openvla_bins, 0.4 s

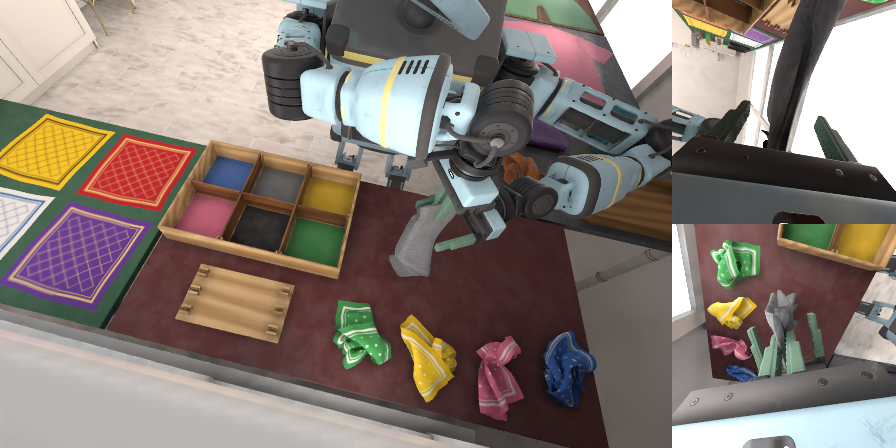R 193 -28 559, -7 50 86, -22 -85 47, 8. L 190 1 602, -96 26 -3, 24 84 -48, 89. Base. Camera 793, 9 -51 -86

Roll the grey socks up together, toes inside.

132 127 129 128 128 128 18 128 128 128 128 128 128 206 128 128 128
